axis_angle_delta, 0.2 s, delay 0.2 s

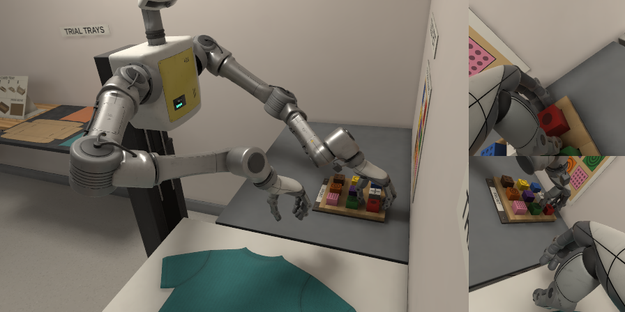R 584 -267 912, -2 0 -100, 76 64 -1, 38, tips 14 24 134, 25 78 136, 7 78 136, -11 79 131. L 797 -31 824, 3 0 -100, -100 -1 -3, 49, tips 13 -18 134, 25 -83 136, 7 -83 136, -11 -81 132. Base. Camera 831 -1017 1528, -41 78 -47, 91 41 -11

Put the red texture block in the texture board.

right position: 0.0 0.0 0.0; thumb: 0.0 0.0 0.0; index: -0.1 0.0 0.0; middle: 0.0 0.1 0.0; ring: 0.0 0.0 0.0
left position: 0.0 0.0 0.7; gripper: 4.9; thumb: 0.0 0.0 0.0; index: 0.0 0.0 0.0; middle: 0.0 0.0 0.0; ring: 0.0 -0.2 0.0
base: 0.0 0.0 0.0
